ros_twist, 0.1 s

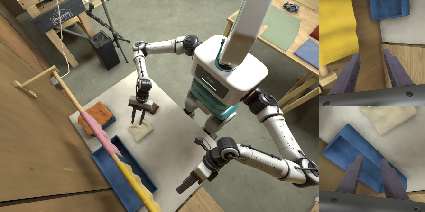R 539 -152 216, 51 21 -83, -62 76 -19, 39. L 567 271 404, 70 2 -72, -72 -2 -70, 49. Base. Camera 611 214 1152, -24 -35 -91, -78 62 -4

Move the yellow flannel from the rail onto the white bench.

right_twist: {linear: {x: -0.003, y: 0.085, z: 0.080}, angular: {x: -0.53, y: -0.43, z: 0.23}}
right_gripper: {position: 0.039}
left_twist: {linear: {x: 0.035, y: 0.005, z: 0.064}, angular: {x: -0.02, y: 0.09, z: 0.00}}
left_gripper: {position: 0.049}
cmd_vel: {linear: {x: 0.000, y: 0.000}, angular: {z: 0.00}}
